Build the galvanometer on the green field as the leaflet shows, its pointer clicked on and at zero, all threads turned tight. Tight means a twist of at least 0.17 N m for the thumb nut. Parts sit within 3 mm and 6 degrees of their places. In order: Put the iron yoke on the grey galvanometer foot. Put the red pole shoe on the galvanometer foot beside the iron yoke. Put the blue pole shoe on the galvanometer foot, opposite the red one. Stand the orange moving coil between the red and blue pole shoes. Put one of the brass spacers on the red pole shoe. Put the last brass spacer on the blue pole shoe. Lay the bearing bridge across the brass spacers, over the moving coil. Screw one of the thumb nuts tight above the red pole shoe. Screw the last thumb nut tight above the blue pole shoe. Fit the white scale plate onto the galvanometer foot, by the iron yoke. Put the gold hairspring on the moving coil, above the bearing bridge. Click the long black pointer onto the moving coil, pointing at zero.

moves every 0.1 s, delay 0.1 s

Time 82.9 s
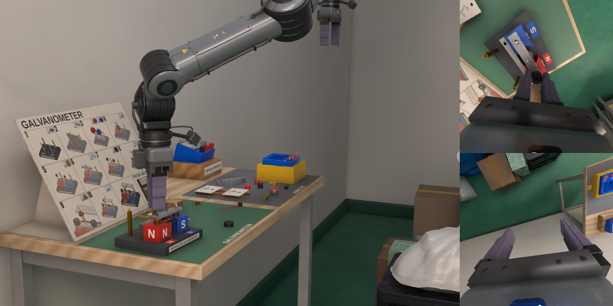C510 R591505852500600500450500413094e655408828 L463586587500600500542500409023e530485592

L500502500500462500500
L500502500500465500500
L500501500500478501500
hold
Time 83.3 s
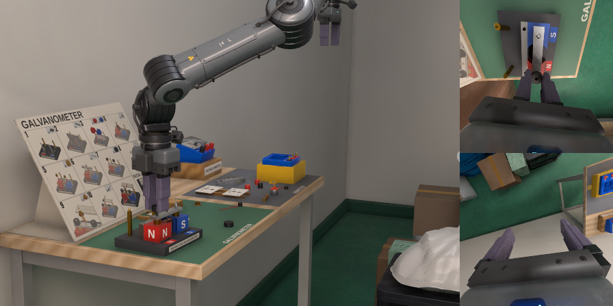C510 R591505852500600500450500413094e655408828 L463587587500600500584500446023e532488595

hold
hold
L500503500
L500506500500504500500
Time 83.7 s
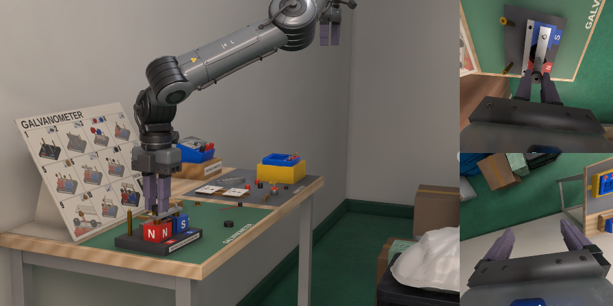C510 R591505852500600500450500413094e655408828 L463587587499600500588501452023e533489595

L500505500500523500500
L500501500499544499500
L500500500499554500500
L500500500499555500500
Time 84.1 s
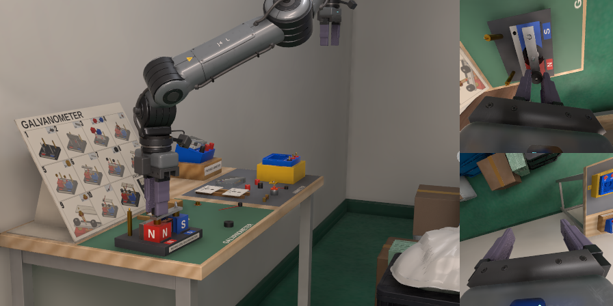C510 R591505852500600500450500413094e655408828 L463589587499600500558501419023e531487594

L500500500499555500500
L500500499499556500500
L500500499499556500500
L500500499499555500500
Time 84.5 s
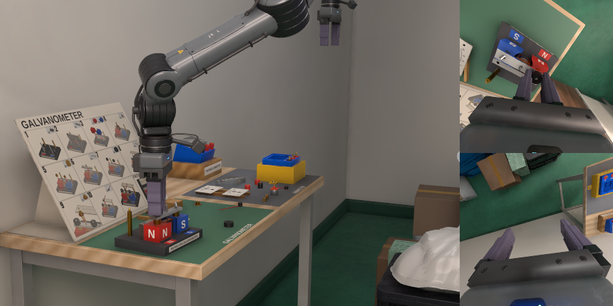C510 R591505852500600500450500413094e655408828 L463589588500600501477501403023e528482592

L500500499499555500500
L500500499499555500500
L500500499499556501500
L500500499499556501500
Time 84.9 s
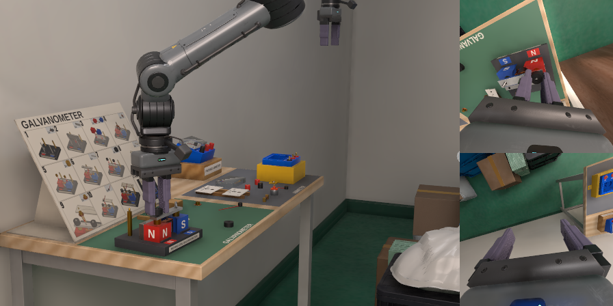C510 R591505852500600500450500413094e655408828 L463589588500600501412500452023e524478591

L500500499499555501500
L500500499499555501500
L499500499499555501500
L499500499500556500500
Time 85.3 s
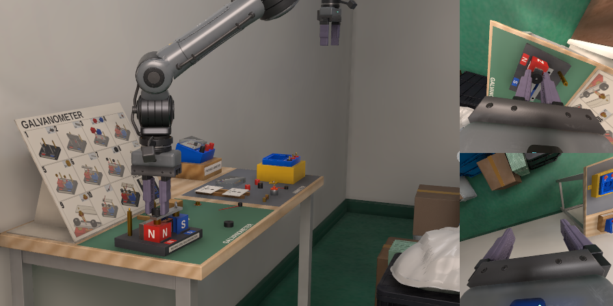C510 R591505853500600500450500413094e655408828 L463589588500600500403500524023e522474589

L499500499500556500500
L499500499500555501500
L499500499500555501500
L499500499500555501500
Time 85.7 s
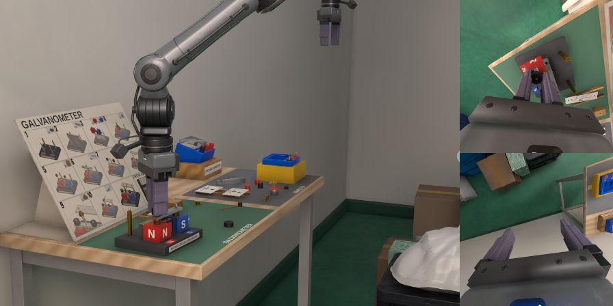C510 R591505853500600500450500413094e655408828 L463589588500600500463500593023e519470589

L499500499500556501500
L499500499500556501500
L499500499500555500500
L499500499500555500500
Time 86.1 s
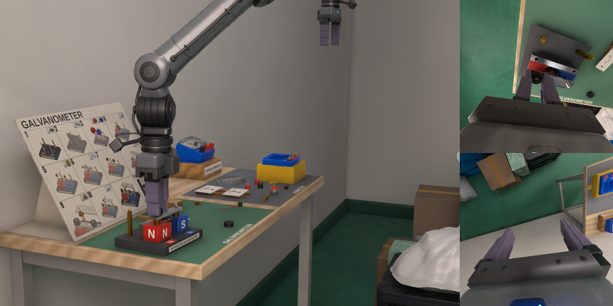C510 R591505852500600500450500413094e655408828 L463589588500600500545500589023e517467589

L499500499500556501500
L499500499500552500500
L499500499500532500500
hold
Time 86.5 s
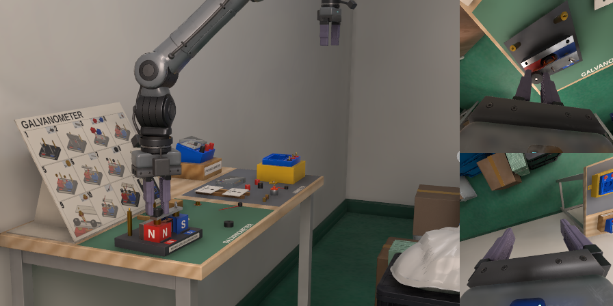C510 R591505852500600500450500413094e655408828 L463589587500600500593500537023e514464589

hold
hold
L499500500499500500510
L499500500499500500508
L499500500500499500500
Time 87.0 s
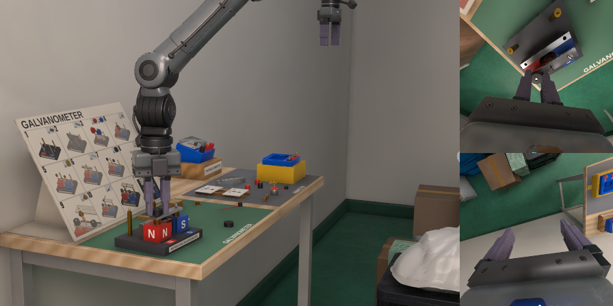C510 R591505853500600500450500413094e655408828 L463589587500600500596500528023e514464589

hold
L500500501500487500500
L500500501500465500500
L500500500500450500500
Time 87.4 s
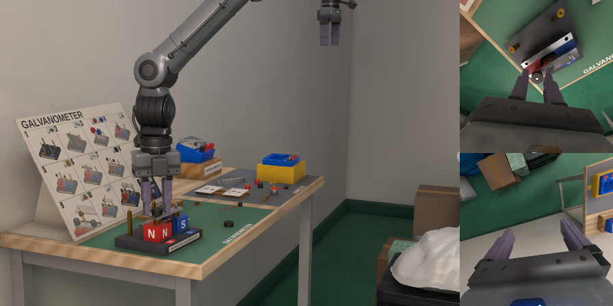C510 R591505852500600500450500413094e655408828 L463589587500600500593500536031e514464589

L500500500500445500500
L500500500500444500500
L500500500500445500500
L500500500500445500500
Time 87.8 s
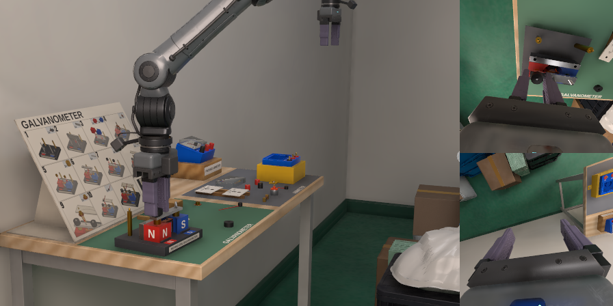C510 R591505852500600500450500413094e655408828 L463589587500600500539500592031e516467589

L500500500500444500500
L500500500500444500500e508510499
L500500500500445500500
L501500500500445500500
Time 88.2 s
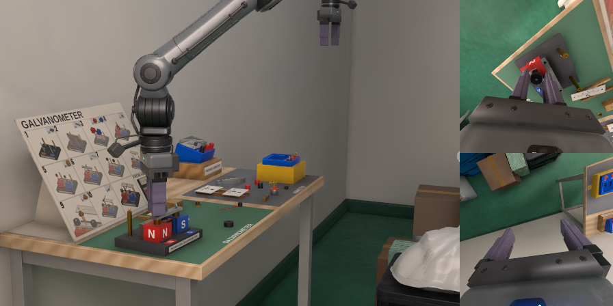C510 R591505852500600500450500413094e655409828 L463589587500600500457500590031e519470589

L500500500500445500500
L500500500500445500500
L500500501500445500500
L500500500500444500500
